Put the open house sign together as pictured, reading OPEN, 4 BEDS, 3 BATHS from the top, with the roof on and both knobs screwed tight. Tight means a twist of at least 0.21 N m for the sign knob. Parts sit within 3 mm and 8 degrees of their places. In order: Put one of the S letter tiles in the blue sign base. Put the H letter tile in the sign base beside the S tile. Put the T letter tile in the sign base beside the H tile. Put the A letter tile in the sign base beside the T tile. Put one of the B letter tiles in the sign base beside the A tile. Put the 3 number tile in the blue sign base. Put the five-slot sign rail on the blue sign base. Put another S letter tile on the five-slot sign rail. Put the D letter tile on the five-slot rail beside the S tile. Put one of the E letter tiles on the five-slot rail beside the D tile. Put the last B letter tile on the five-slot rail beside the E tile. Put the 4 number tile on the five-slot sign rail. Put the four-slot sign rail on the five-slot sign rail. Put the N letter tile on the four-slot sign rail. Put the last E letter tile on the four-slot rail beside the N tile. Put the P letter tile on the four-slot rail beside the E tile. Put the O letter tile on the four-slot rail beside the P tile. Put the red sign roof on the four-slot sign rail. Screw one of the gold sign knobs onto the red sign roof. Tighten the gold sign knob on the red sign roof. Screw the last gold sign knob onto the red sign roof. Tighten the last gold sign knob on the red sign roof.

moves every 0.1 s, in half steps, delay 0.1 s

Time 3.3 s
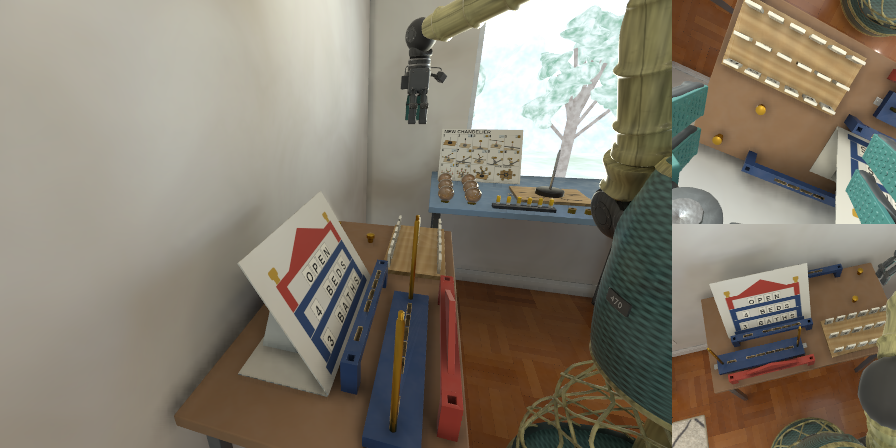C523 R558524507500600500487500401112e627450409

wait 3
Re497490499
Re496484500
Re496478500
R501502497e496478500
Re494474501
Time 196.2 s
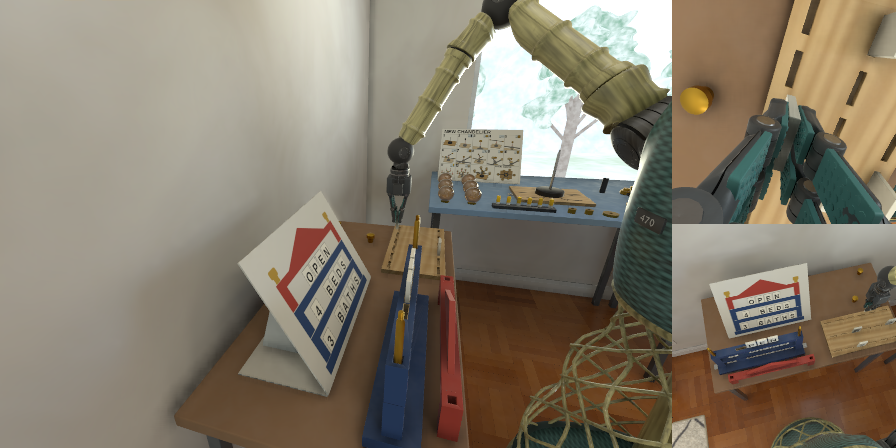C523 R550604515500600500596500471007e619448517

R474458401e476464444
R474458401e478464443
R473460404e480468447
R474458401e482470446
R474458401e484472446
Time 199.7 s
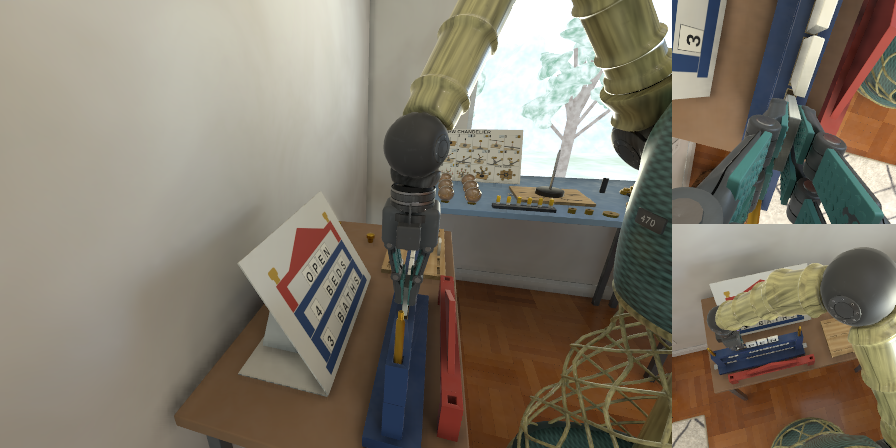C523 R526575361501600500596499471007e588430414

hold
R501502502501500502500
R502506503
R503508501501502502500
R500510500
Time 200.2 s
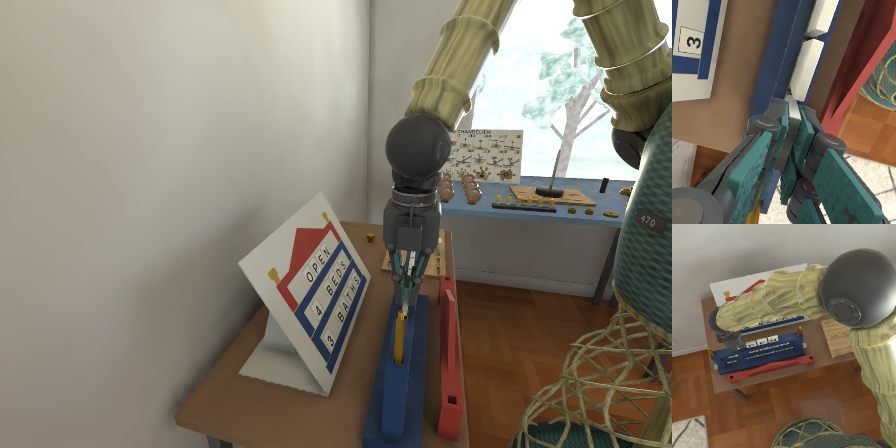C523 R526576362500600500596500471007e588430413

R500510500
R500510500
R500510500
R500510500
R502510499
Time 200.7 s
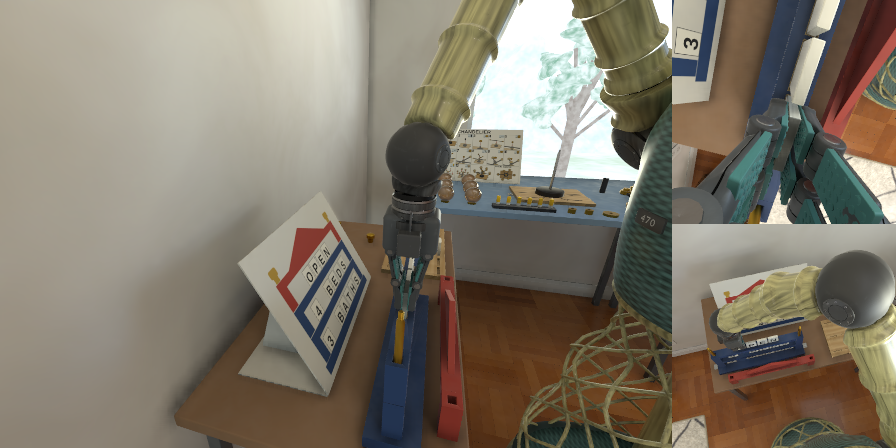C523 R526579362500600500596500471007e588431412

R502510499
hold
R500502500
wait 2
R500502500500500500523
hold
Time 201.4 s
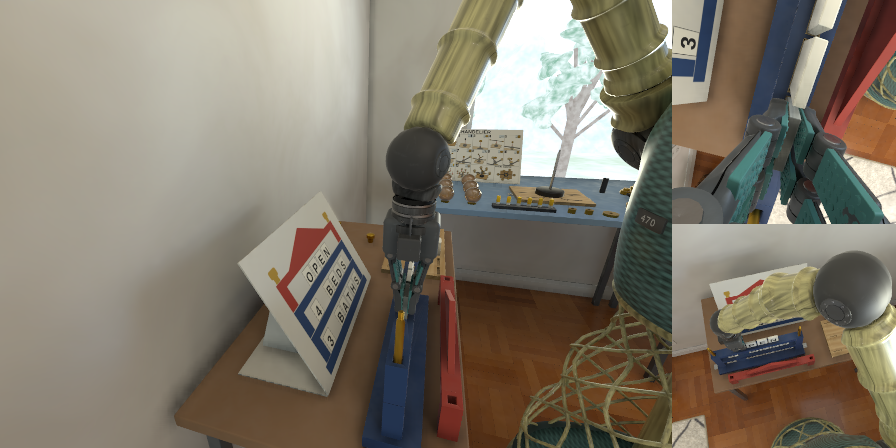C523 R526580362500600500596500471007e587432412

hold
hold
hold
hold
R500494500
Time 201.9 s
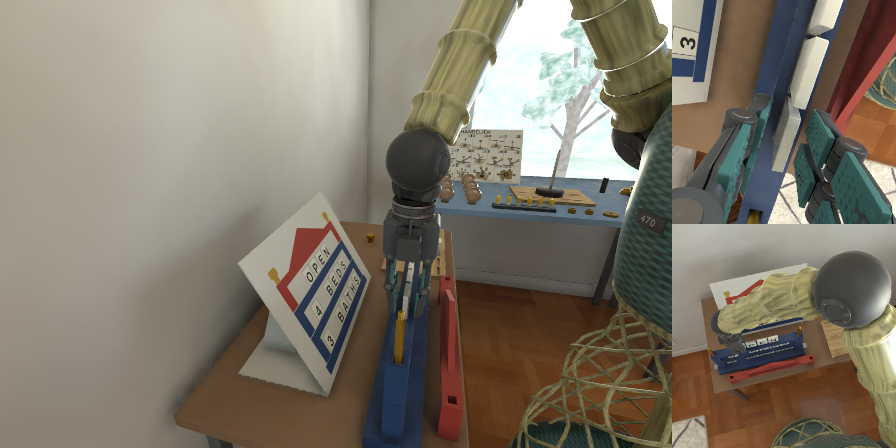C523 R526580362500600500596500471031e587432411

R500484500
R500466500
R500446500
R512436505500500500506e532468530
R533440513
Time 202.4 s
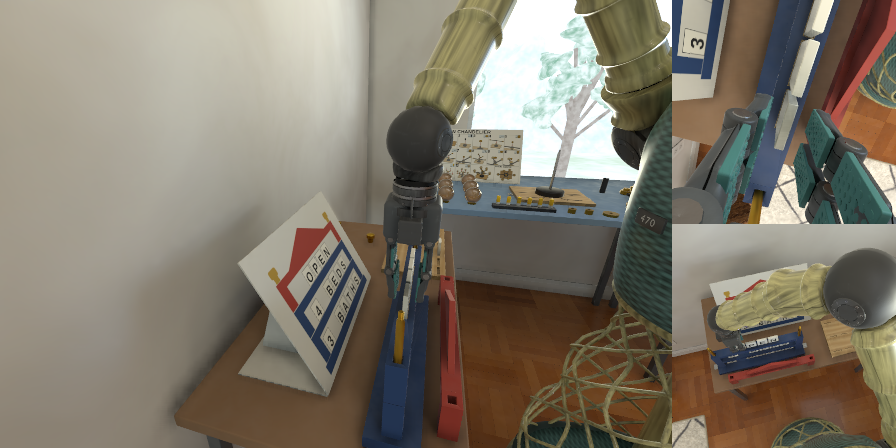C523 R526572362499600500596501471031e590428414

R556454525500500500511
R577474540
R584504552501498497503
R580536557
R565564555
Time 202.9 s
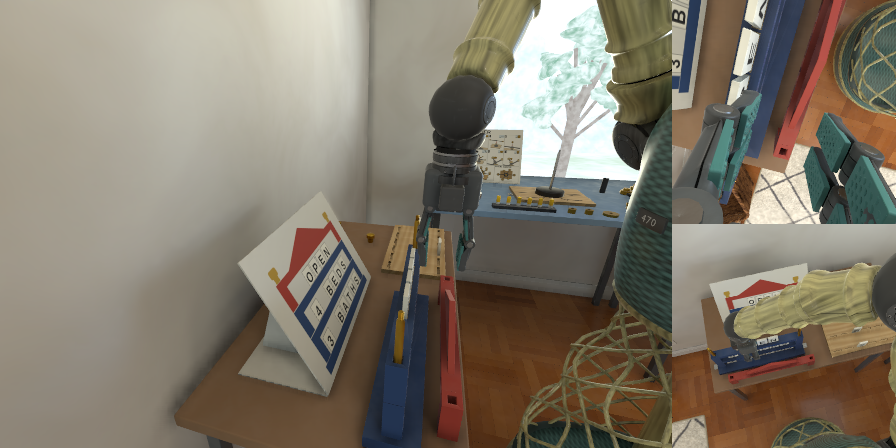C523 R544565372499600500596501471048e603418422

R548582550
R533586541
R519578528
R509562515
R503540505500500500500
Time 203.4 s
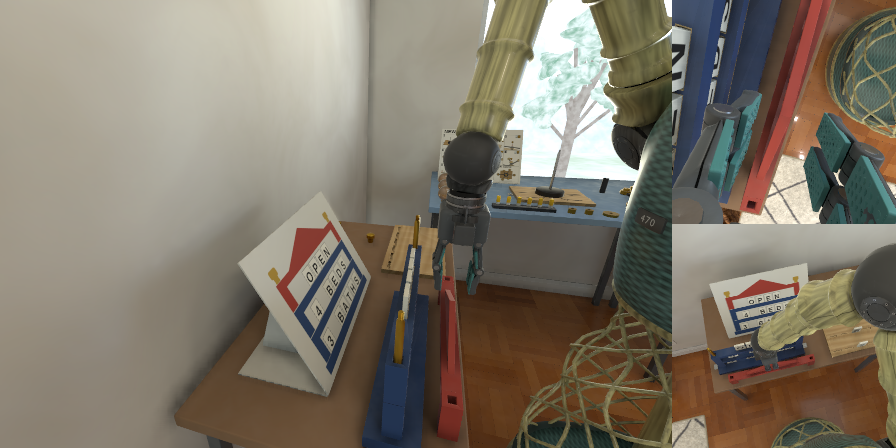C523 R554586382500600500596500471048e597422419

R502522499
hold
hold
hold
R501508497
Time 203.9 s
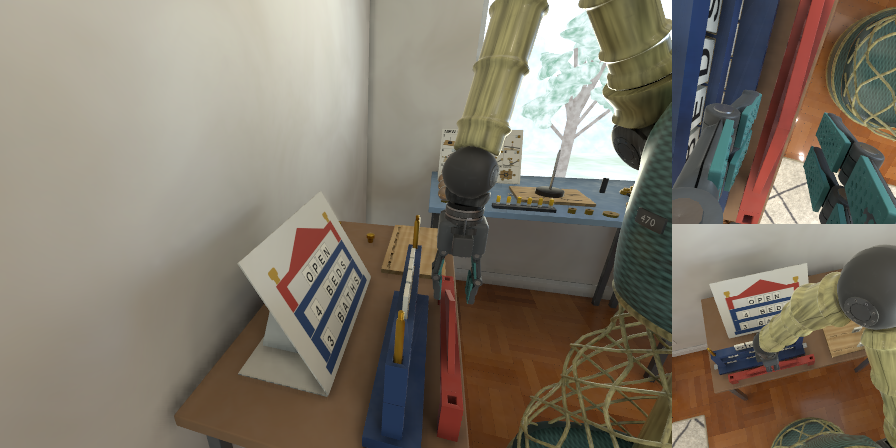C523 R554591383500600500596500471048e594425417

R500522496
R500540496
R499556498
R500562500
R502560499
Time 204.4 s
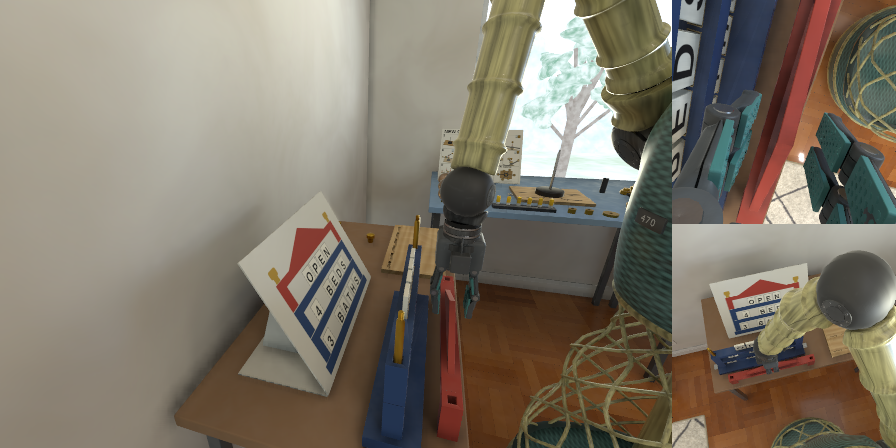C523 R554601382501600500596499471048e588430412

R502552499
R502544499
R500532500
R500524500
R500512500
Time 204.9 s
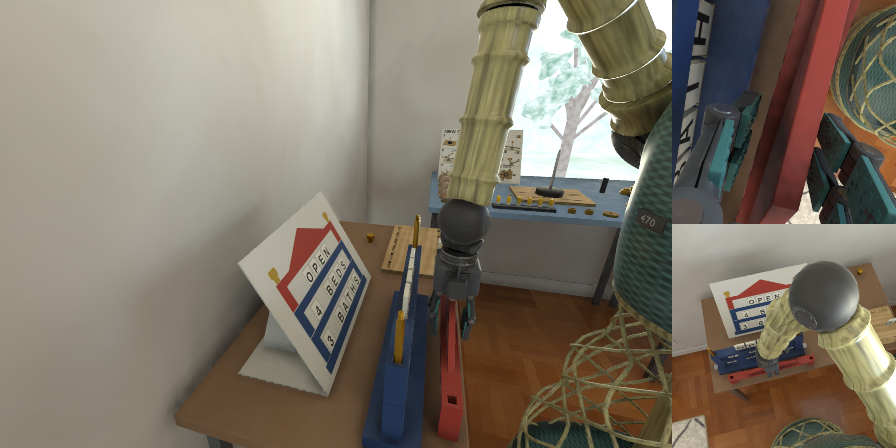C523 R554613382501600500596499471048e580440404

hold
hold
R500500500500500500460
R500500500500500500460
R500500500500500500460
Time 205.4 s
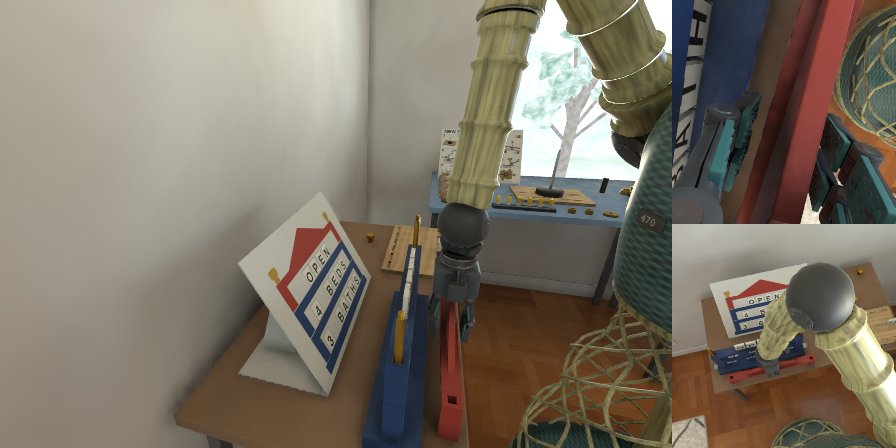C523 R554614382500600500596500471042e579441403

R500500500500500500468
R500498500
R500490500
R500476500
R502454499
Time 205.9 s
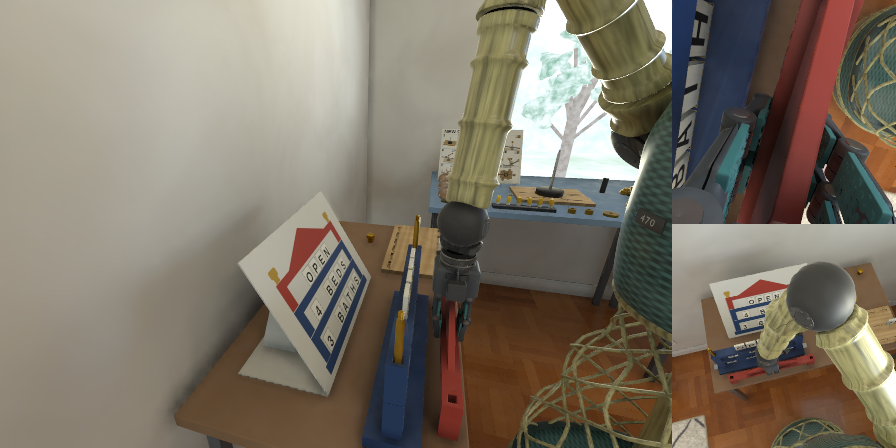C523 R554613382501600500596499471032e580440403

R500434500
R500420500
R500412500
R500404500
R497398499
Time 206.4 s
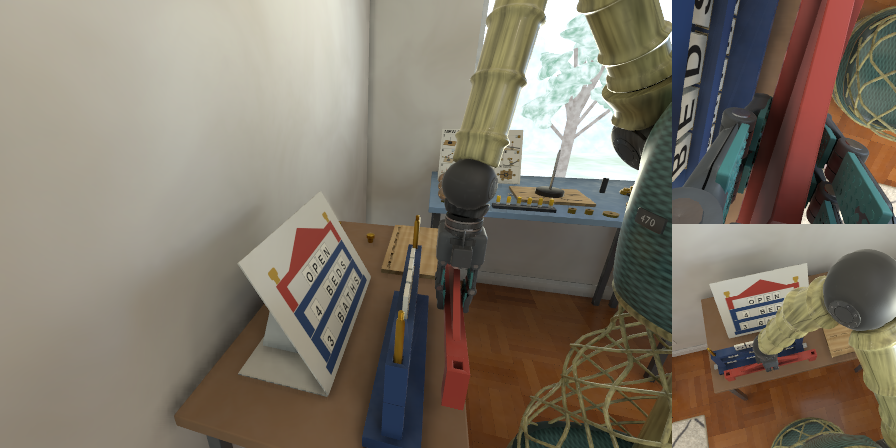C523 R554593382500600500596500471032e591428413

R495394499
R493392497
R492392498
R487390498
R479392496
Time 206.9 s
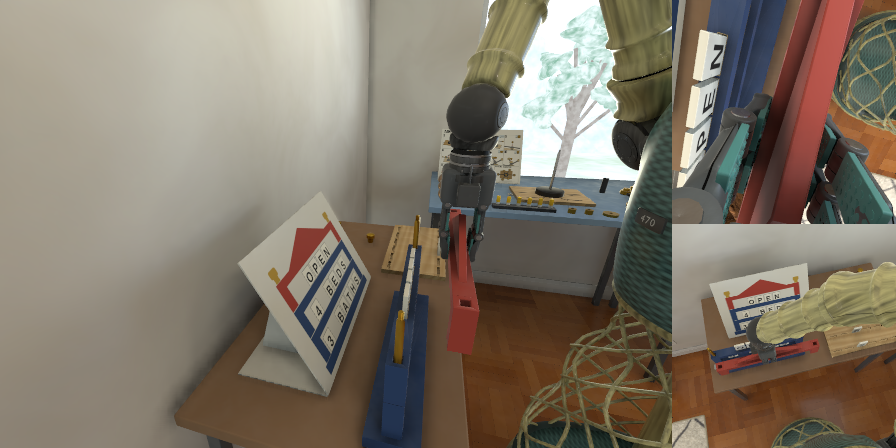C523 R553564382500600500596500472032e609414428

R469396495
R454408493
R438422490
R428452489
R429486491
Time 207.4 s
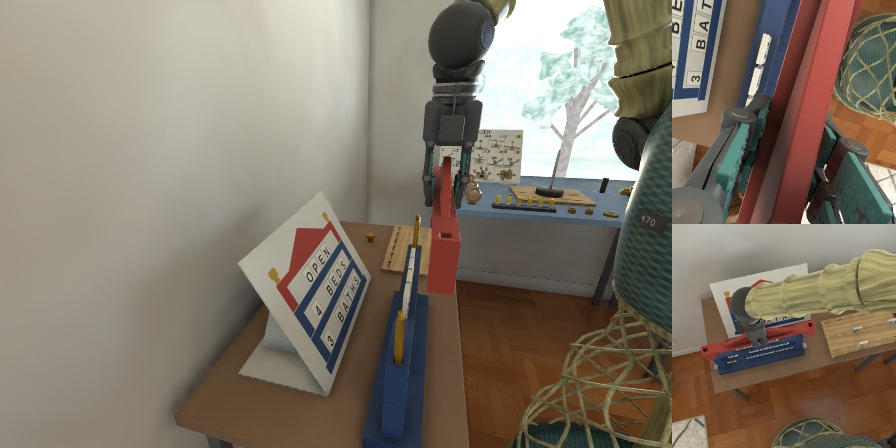C523 R541539380501600500596500472032e618410438

R447520492
R465538495
R485538498
R496524498
R502510499
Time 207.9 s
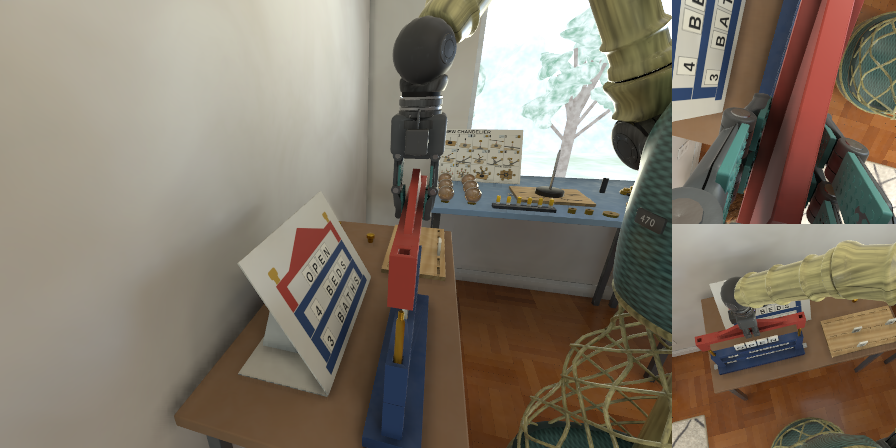C523 R530546379501600500596499471032e607415435

R503502501
hold
hold
hold
R501502497500502500500
R501508497
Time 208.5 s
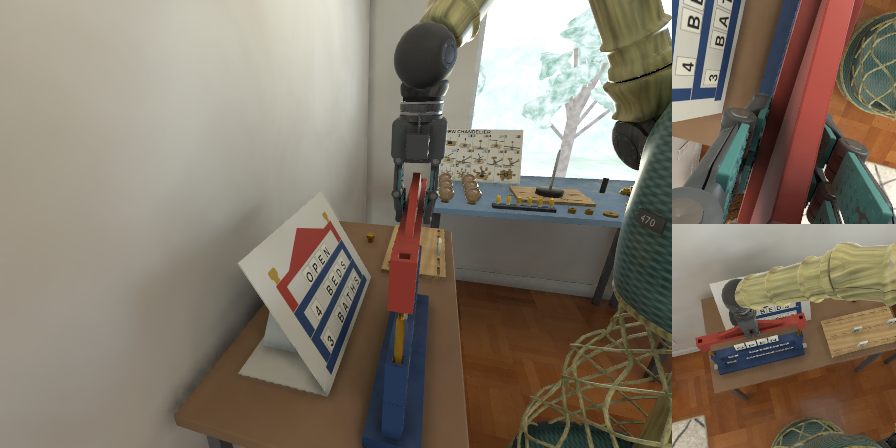C523 R531547379500600500596500471032e607415435

R502510499
R502508499
R502508499
R500508500
R500510500
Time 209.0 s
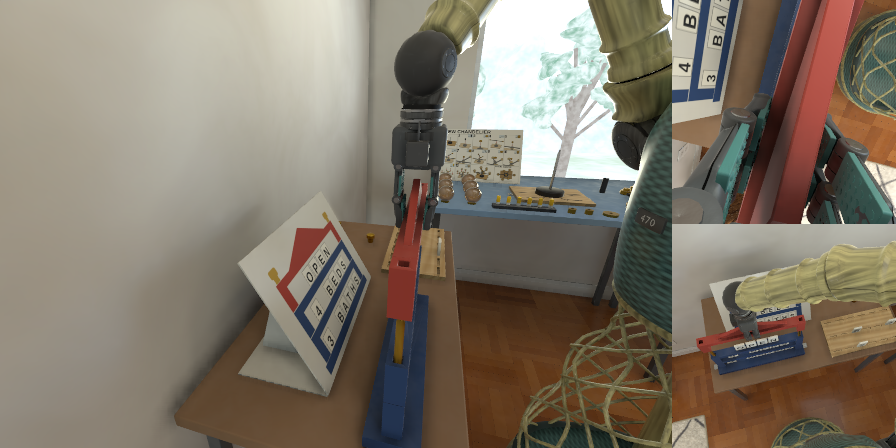C523 R531550379500600500596500471032e605416434

R500510500
R502508499
R502508499
R500508500
R500508500
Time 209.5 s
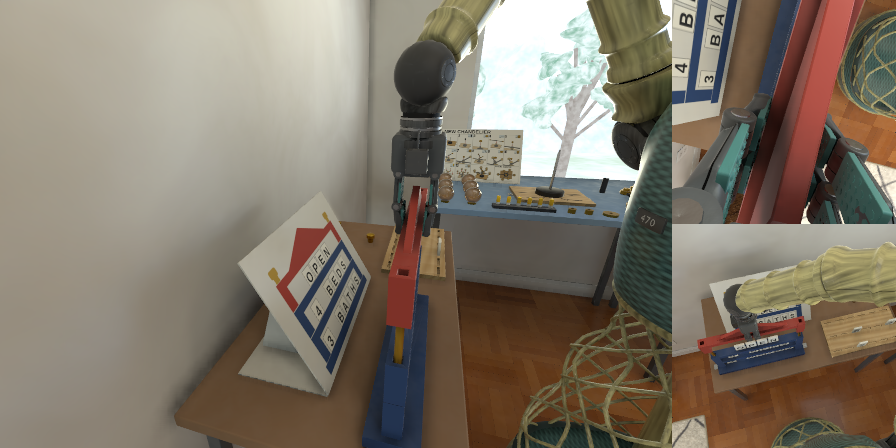C523 R531553379500600500596500471032e604417433

hold
hold
hold
hold
R500508500
R500518500
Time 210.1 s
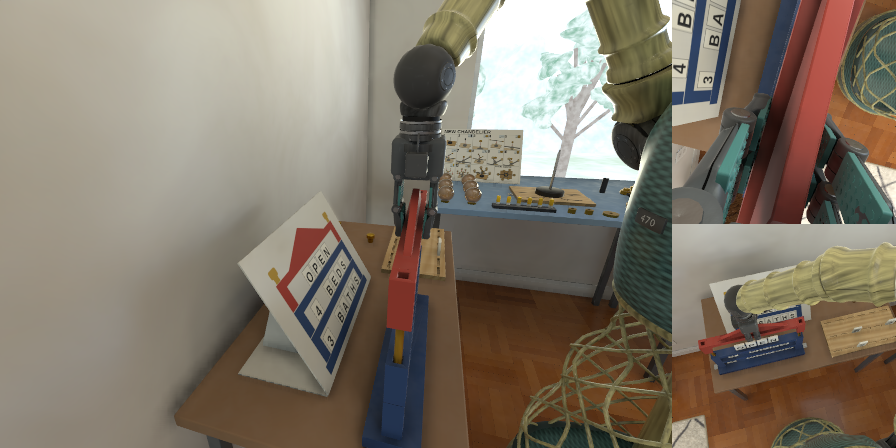C523 R531554379500600500596500471032e603417433

R499538498
R499550498
R502554499
R502546499
R502534499
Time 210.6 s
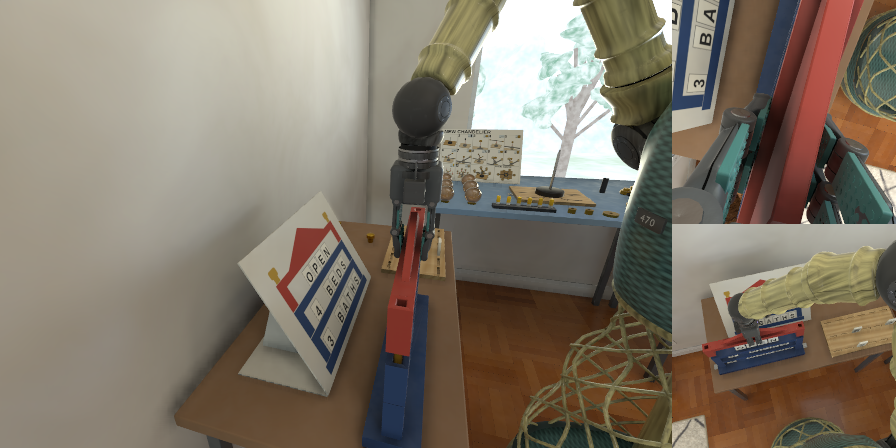C523 R531566379500600500596500471032e598421430

R500522500
R500514500
R502510499
R502506499
hold
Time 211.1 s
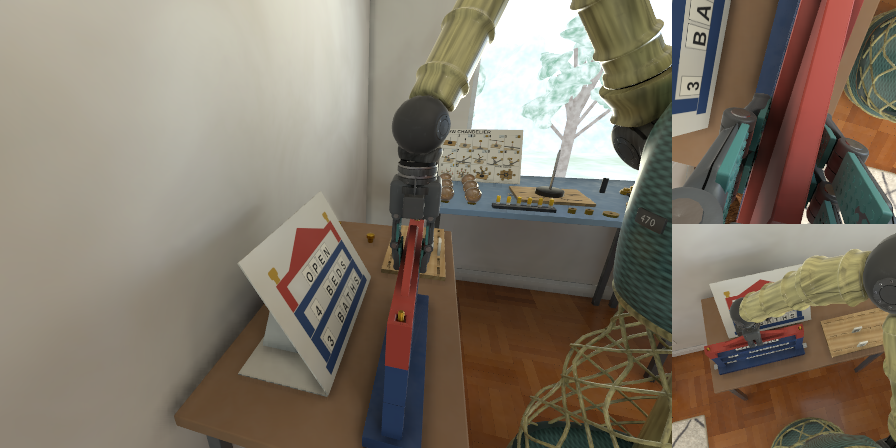C523 R531571379500600500596500471032e594423427

hold
R500498500
hold
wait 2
R500500500500500500514
hold
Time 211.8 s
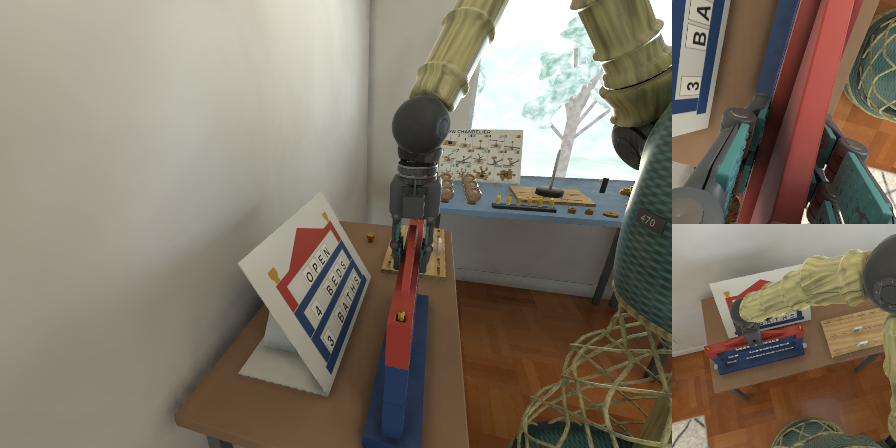C523 R531571379500600500596500471032e594424427

hold
hold
R502498499
R502490499
R501476497
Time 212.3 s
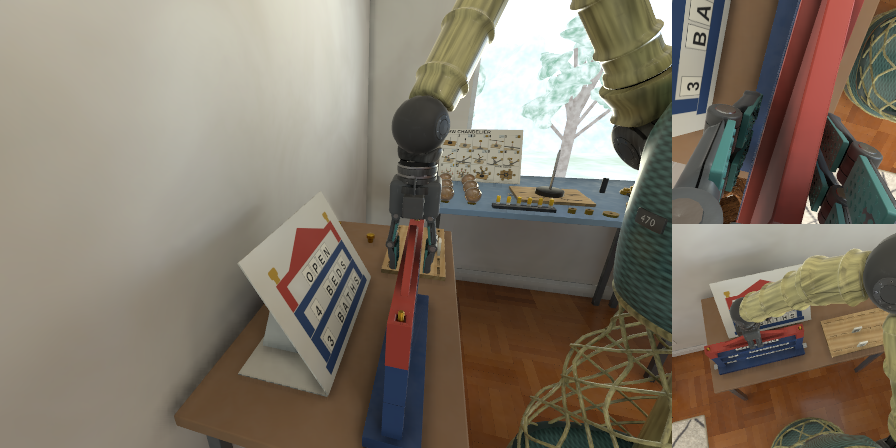C523 R531571379500600500596500471046e594423427

R499452498
R500434500
R500424500
R497424507
R493432520
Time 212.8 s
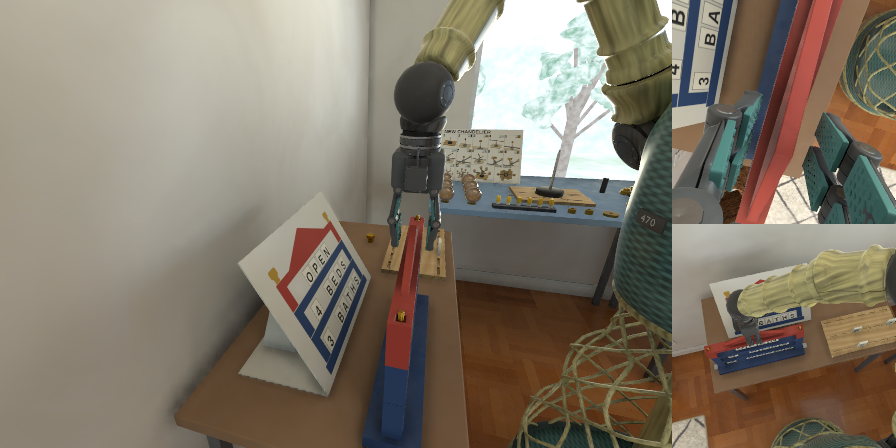C523 R531557379500600500596500471046e602418432

R489444544
R486458574
R482472595
R480492603
R479512606
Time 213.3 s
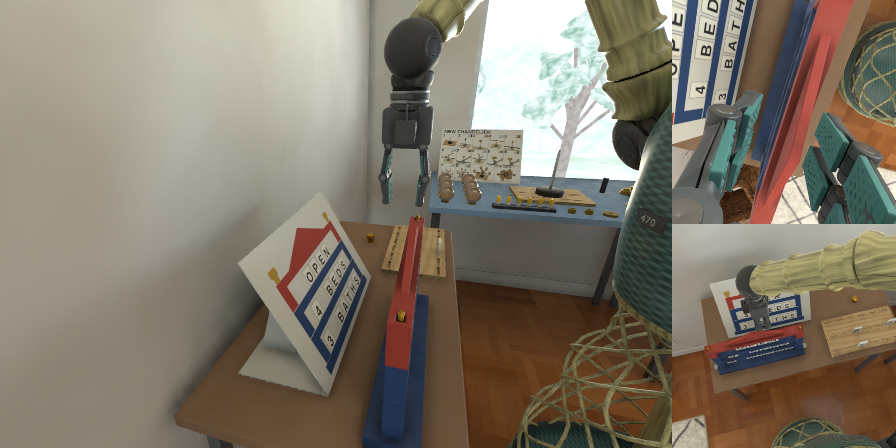C523 R527543397500600500596500471046e610415449

R480528603502498499500
R481534602
R483538601
R482542599501500502503
R481546597
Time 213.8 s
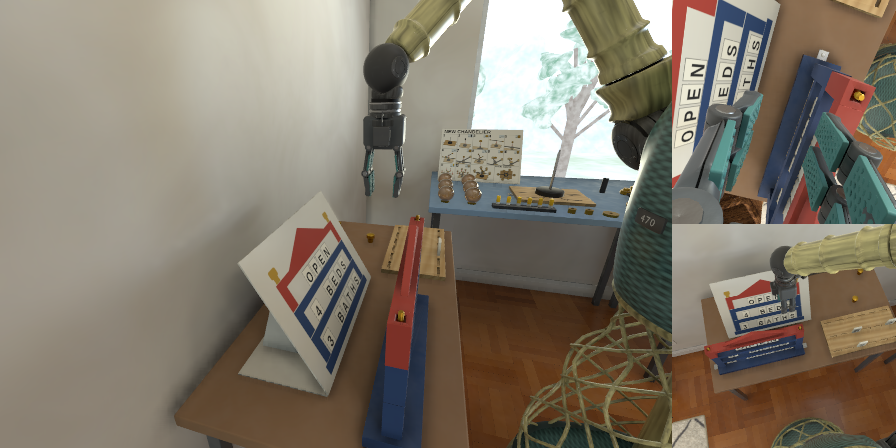C523 R522550422501600500596499472046e608419463

R481546597500498500500
R483546596
R481546597
R481546597e486536555
R480546596e488538554
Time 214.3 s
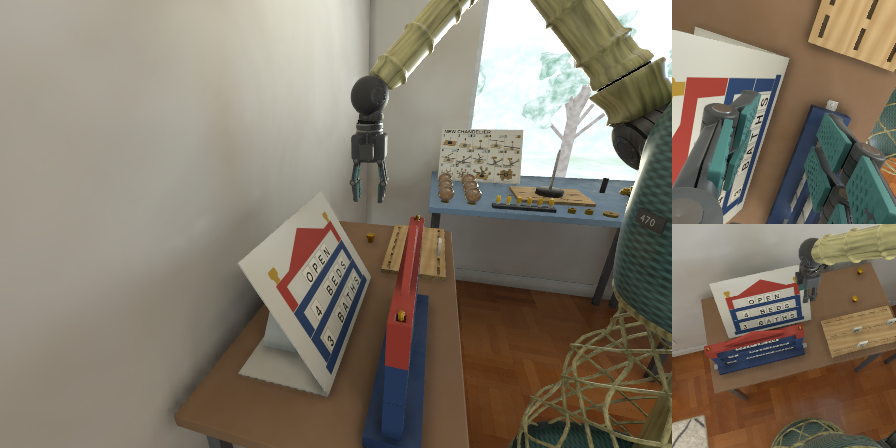C523 R517562449501600499596499472049e605428479

R481546597503498501500e488538551
R481544597
R481540597
R479540598
R478540599
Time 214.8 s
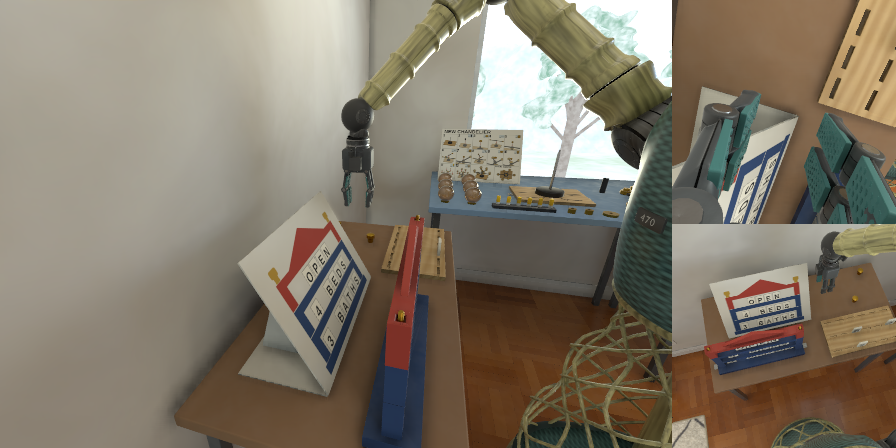C523 R512574476501600500596499473049e602439494

R478538599501498502500
R479536598
R479536598
R479536598
R478538599
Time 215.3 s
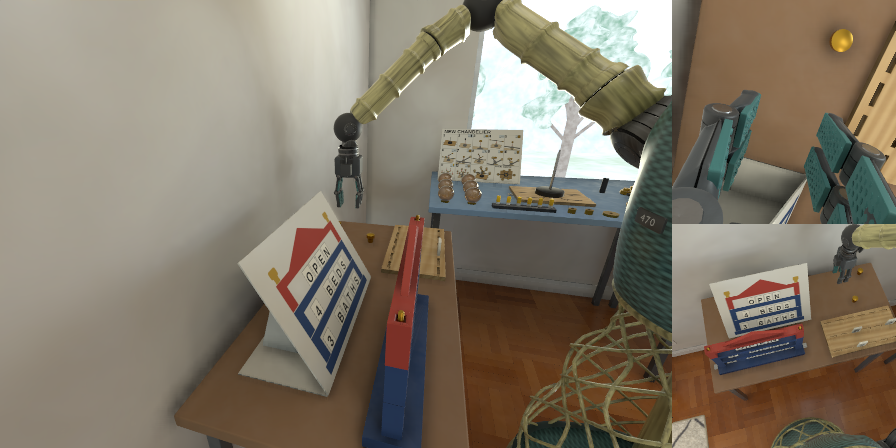C523 R507585503501600500597499474049e600452507

R478540599500498500500e494562545
R479540598e493564544
R479544598e491564536
R478546592e487564529
R479552589e483570526
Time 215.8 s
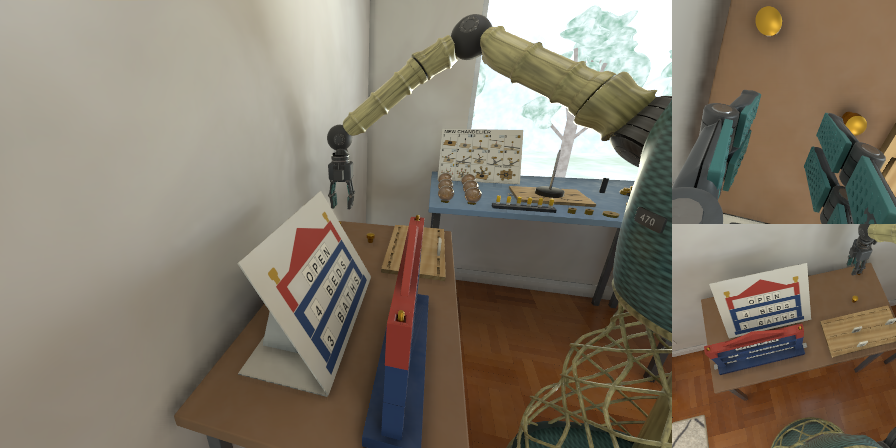C523 R501596531501600499597499475049e598469518

R481556578
R487560557
R492554533
R494538510
R499520498501498502500
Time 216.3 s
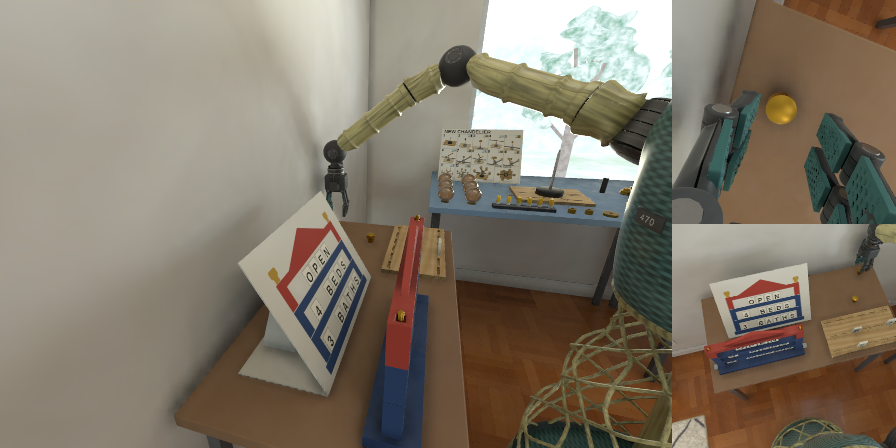C523 R497612550501600499597498475049e593487523

R500508496
hold
hold
hold
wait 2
R501496497
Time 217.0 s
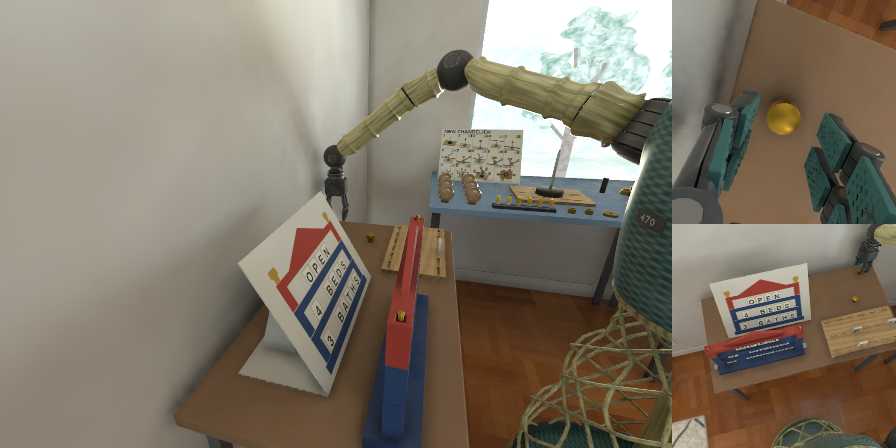C523 R497615550501600500597499476049e592489523

hold
hold
hold
R499508498
R500518500
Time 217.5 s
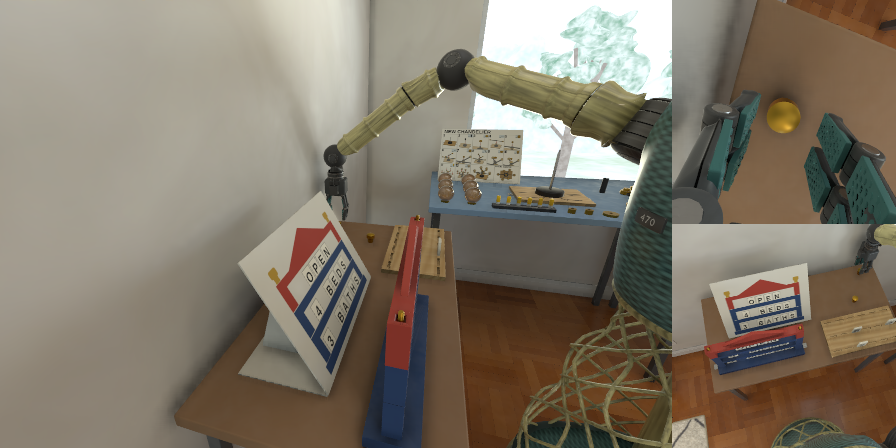C523 R497615550501600500597499476049e592488523

R501532502
R502542503
R503538501
R501524502
R500510500
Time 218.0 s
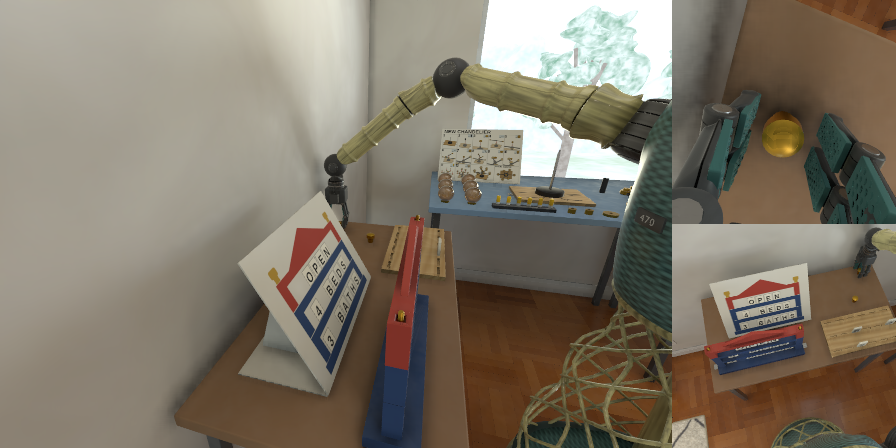C523 R497624550501600499597499476049e590494523

hold
hold
R500498500501500502460
R502498499501500502460
R502498499500500500460
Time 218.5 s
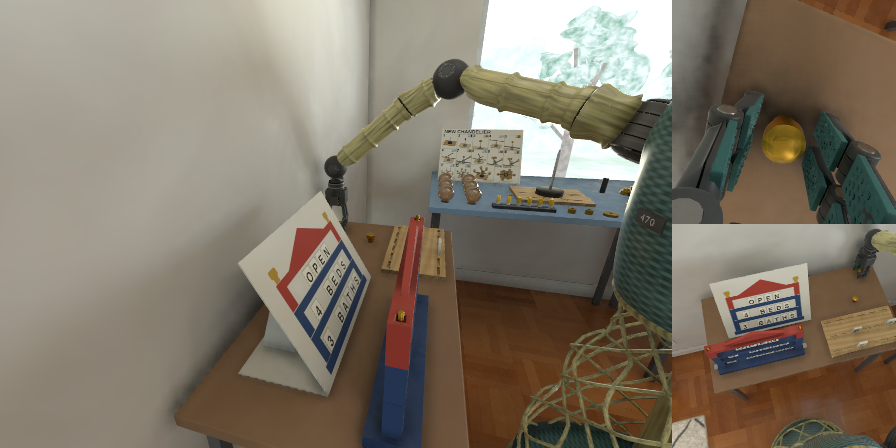C523 R497625551500600500597500476035e589495523

R501498497500500500473
R499496498
R500488500
R501476497
R502460492
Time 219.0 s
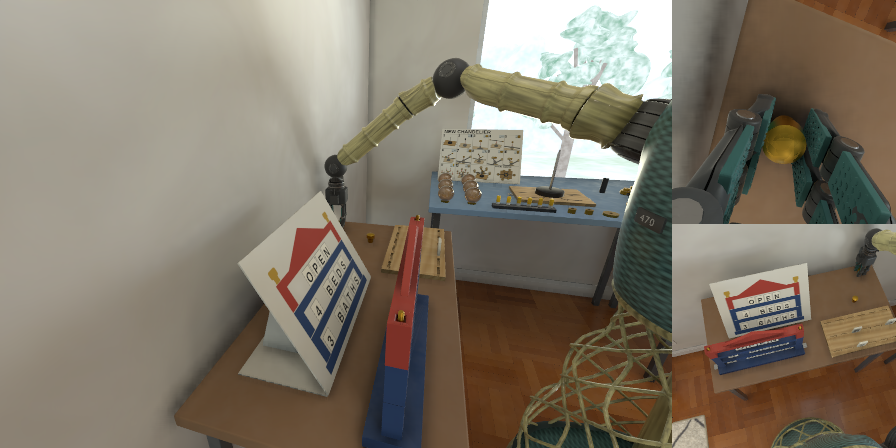C523 R497624551500600500597500476027e590494523

R504450484502496499500
R509454460501490497500
R516462433499484498500e518454494
R521462413500478500500
R522458403500476500500
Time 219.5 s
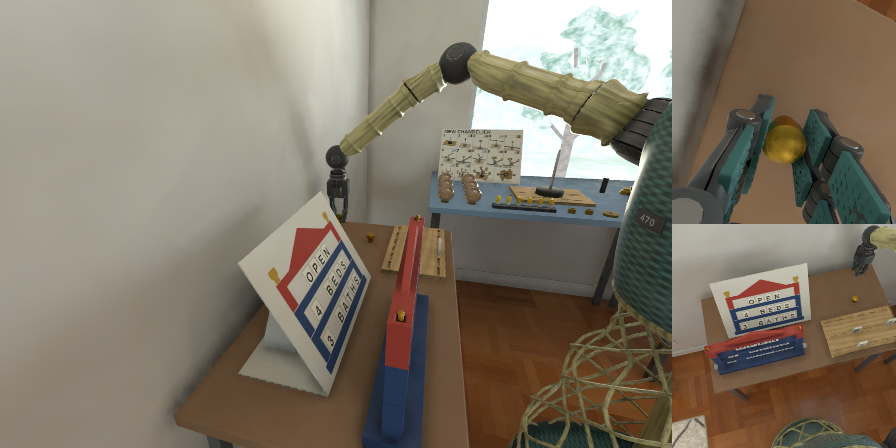C523 R500613540500600500599500484027e593484522

R521452399499474498500
R521452399499474498500
R520450400499474498500
R520448400499476498500
R517446399497476499500e514454480
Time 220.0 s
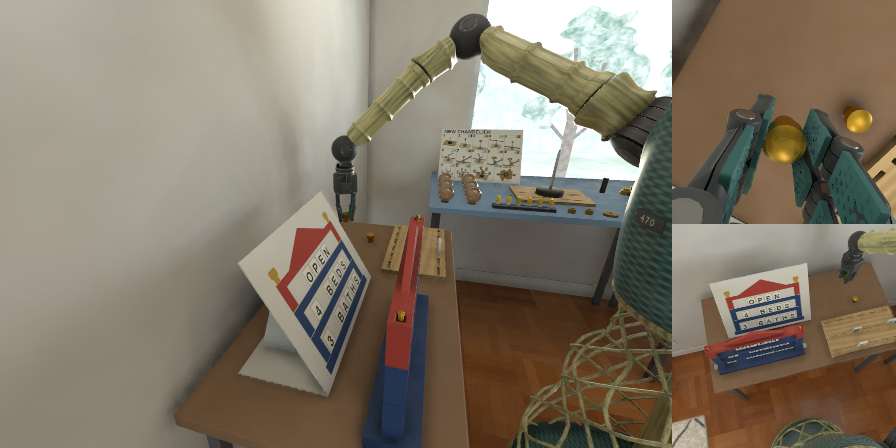C523 R506600511500600501599500510027e597464514

R515446400497476499500e514458480
R515446403499476498500e511458475
R512444402499476498500
R512442402499476498500
R512442402499476498500
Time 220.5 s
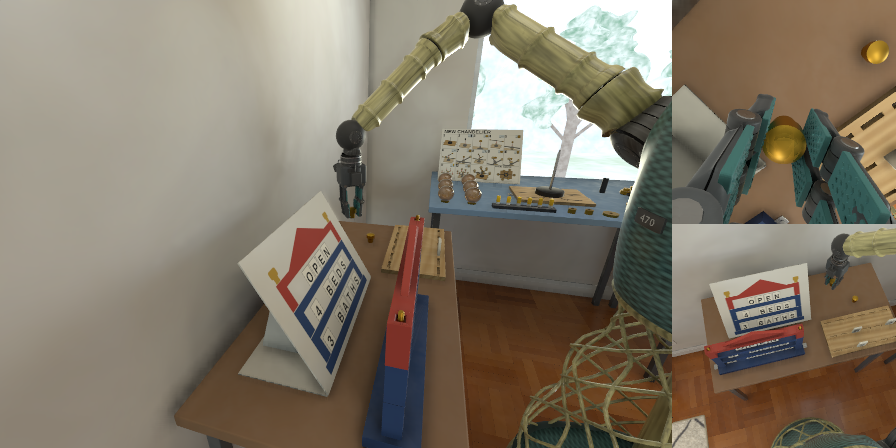C523 R509586487500600501595500530027e600455509

R510442403497476499500
R507444403497476499500
R508446400500476500500
R507450398500476500500
R506452396499474498500e493480469
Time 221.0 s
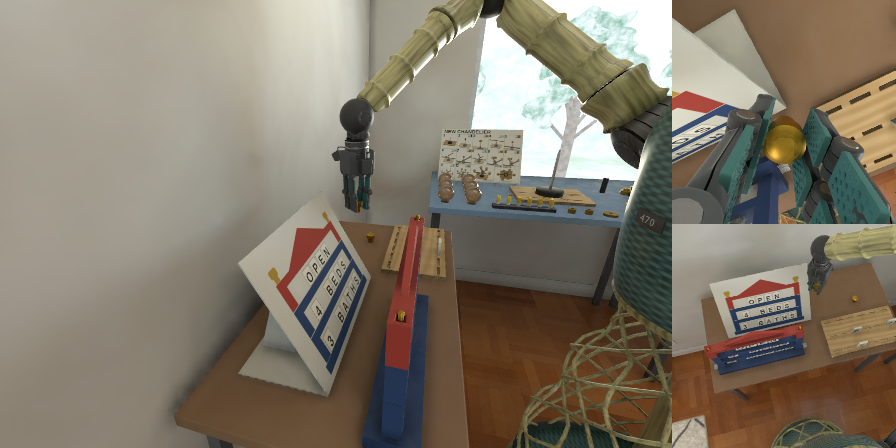C523 R512572461500600501586500551027e601444499

R504456397499474498500e489486469
R500464398497474499500
R496464395497474499500
R492460396500474500500
R488456398500476500500
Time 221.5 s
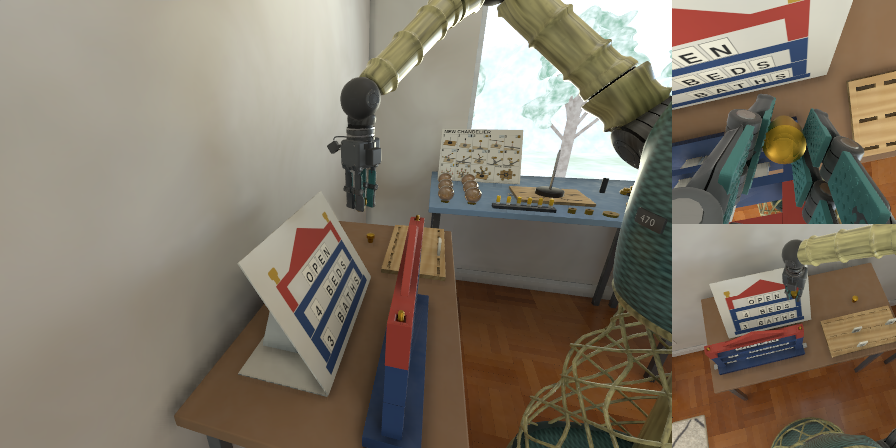C523 R512561433501600500571499570027e597439488

R493456397498476501500
R497460397497474499500
R501466395497474499500
R503472391500474500500
R506480389500472500500e474502448
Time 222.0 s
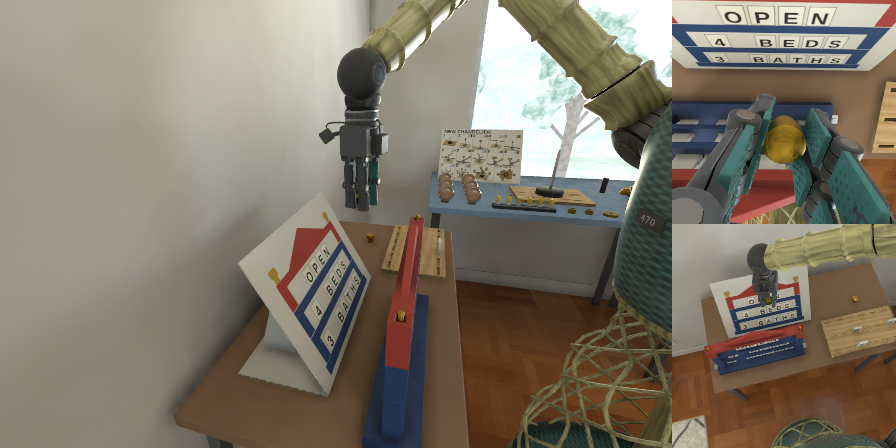C523 R510550405501600500552500585027e592436474

R509484390498472501500
R512490391497474499500
R513492392497474499500
R514496390500472500500
R516500390500472500500
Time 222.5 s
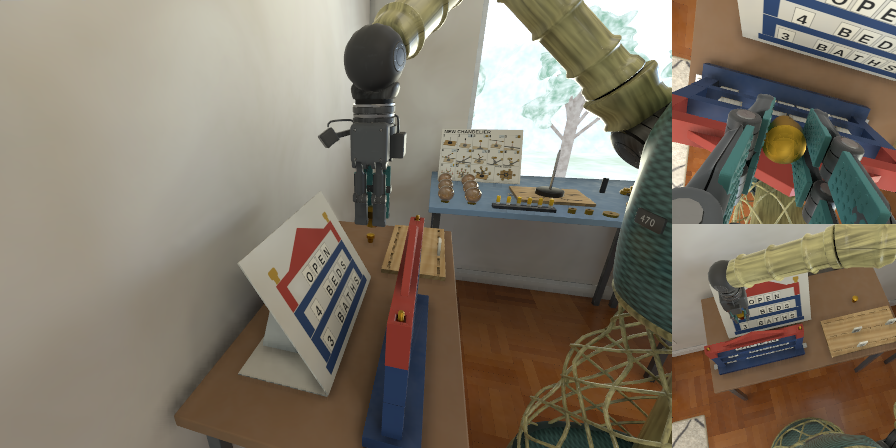C523 R513547375501600500529500596027e584437458

R517504392498472501500
R519506391498472501500
R518510394498474501500
R519512403498476501500
R515516424497480499500e476524452
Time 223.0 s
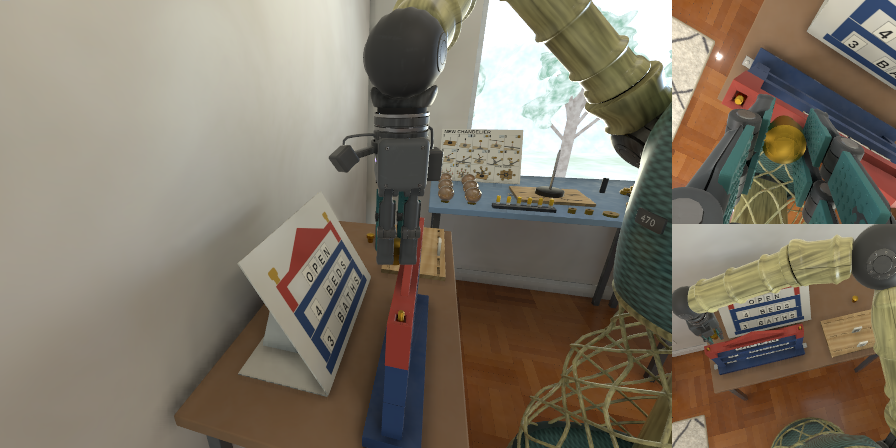C523 R518549346500600501504499600027e577440438

R512520446499486498500e478522467
R505524474e484518481
R502522492498498501500
R502512499
R501502502
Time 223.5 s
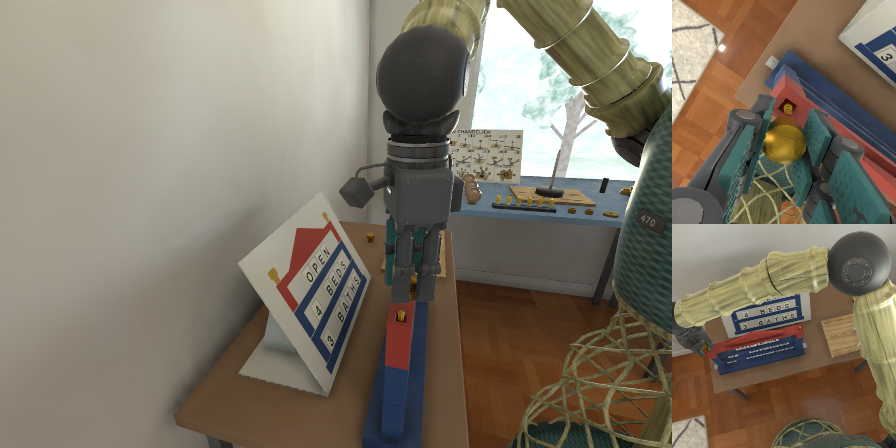C523 R520555336501600500495500600027e573445430

hold
hold
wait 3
R501500502
hold
hold
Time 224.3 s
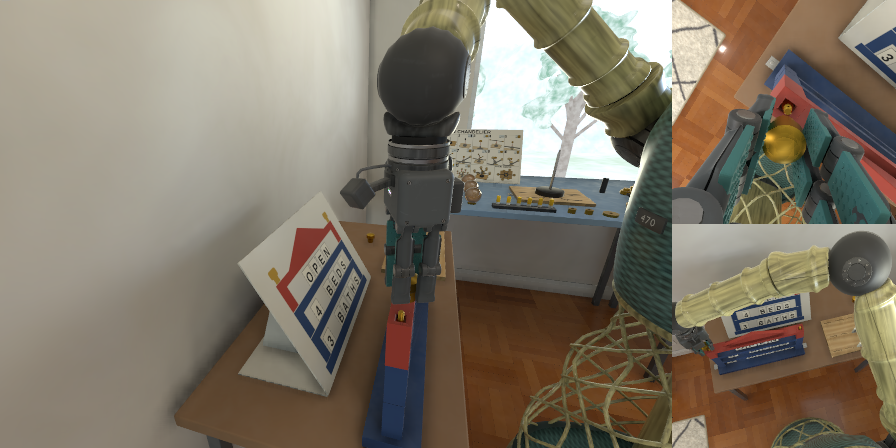C523 R520555336501600500495500600027e572445430

hold
R497502499
R495504499
R495508499
R495508499
